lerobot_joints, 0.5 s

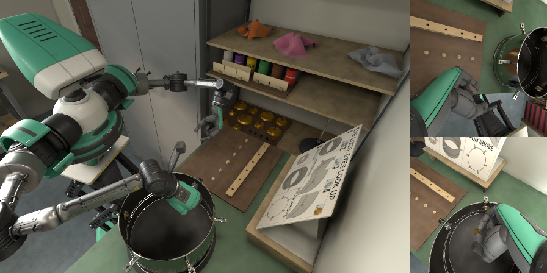R joints 113 55 -103 103 103 -66 63, 481 -128 207, -33 43 -84, 92 -4 -39, 2, tips 18 34 106, 18 57 108, 6 45 62, -10 42 56, -22 42 51. L joints 66 53 -48 93 111 -97 66, 427 153 212, -65 -66 -39, -59 11 80, 17, tips 15 -24 124, 15 -70 125, 6 -44 74, -10 -40 66, -21 -39 59. Torso joints 344. Base. Camera 671 -489 833, -24 69 -68, 94 33 0
{"right_j1.pos": 112.9, "right_j2.pos": 54.6, "right_j3.pos": -102.5, "right_j4.pos": 103.0, "right_j5.pos": 102.9, "right_j6.pos": -66.3, "right_j7.pos": 62.5, "right_grip.pos": 2, "right_thumb_x.pos": 17.5, "right_thumb_y.pos": 33.6, "right_thumb_z.pos": 106.5, "right_index_x.pos": 18.4, "right_index_y.pos": 57.1, "right_index_z.pos": 108.2, "right_middle_x.pos": 6.4, "right_middle_y.pos": 44.6, "right_middle_z.pos": 62.5, "right_ring_x.pos": -10.1, "right_ring_y.pos": 42.2, "right_ring_z.pos": 56.2, "right_little_x.pos": -22.0, "right_little_y.pos": 42.1, "right_little_z.pos": 51.1, "left_j1.pos": 65.8, "left_j2.pos": 52.8, "left_j3.pos": -48.1, "left_j4.pos": 92.9, "left_j5.pos": 110.5, "left_j6.pos": -96.6, "left_j7.pos": 66.2, "left_grip.pos": 18, "left_thumb_x.pos": 15.2, "left_thumb_y.pos": -24.4, "left_thumb_z.pos": 124.1, "left_index_x.pos": 14.9, "left_index_y.pos": -69.8, "left_index_z.pos": 125.2, "left_middle_x.pos": 6.5, "left_middle_y.pos": -43.6, "left_middle_z.pos": 74.3, "left_ring_x.pos": -9.6, "left_ring_y.pos": -39.9, "left_ring_z.pos": 66.1, "left_little_x.pos": -21.5, "left_little_y.pos": -39.3, "left_little_z.pos": 59.5, "t1.pos": 343.7, "forward.pos": 0.0, "left.pos": 0.0, "turn_left.pos": 0.0}

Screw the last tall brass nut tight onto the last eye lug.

{"right_j1.pos": 106.4, "right_j2.pos": 60.8, "right_j3.pos": -101.7, "right_j4.pos": 109.9, "right_j5.pos": 108.7, "right_j6.pos": -54.2, "right_j7.pos": 87.0, "right_grip.pos": 0, "right_thumb_x.pos": 17.7, "right_thumb_y.pos": 39.3, "right_thumb_z.pos": 103.3, "right_index_x.pos": 19.4, "right_index_y.pos": 50.2, "right_index_z.pos": 104.7, "right_middle_x.pos": 6.4, "right_middle_y.pos": 44.6, "right_middle_z.pos": 62.4, "right_ring_x.pos": -10.6, "right_ring_y.pos": 41.7, "right_ring_z.pos": 56.7, "right_little_x.pos": -21.7, "right_little_y.pos": 42.1, "right_little_z.pos": 51.2, "left_j1.pos": 60.2, "left_j2.pos": 45.2, "left_j3.pos": -51.2, "left_j4.pos": 80.6, "left_j5.pos": 115.4, "left_j6.pos": -90.0, "left_j7.pos": 86.6, "left_grip.pos": 18, "left_thumb_x.pos": 15.4, "left_thumb_y.pos": -24.5, "left_thumb_z.pos": 124.1, "left_index_x.pos": 14.8, "left_index_y.pos": -69.3, "left_index_z.pos": 125.2, "left_middle_x.pos": 6.2, "left_middle_y.pos": -44.3, "left_middle_z.pos": 73.7, "left_ring_x.pos": -9.6, "left_ring_y.pos": -40.0, "left_ring_z.pos": 65.5, "left_little_x.pos": -20.8, "left_little_y.pos": -38.9, "left_little_z.pos": 59.4, "t1.pos": 343.7, "forward.pos": 0.1, "left.pos": 0.0, "turn_left.pos": 0.0}
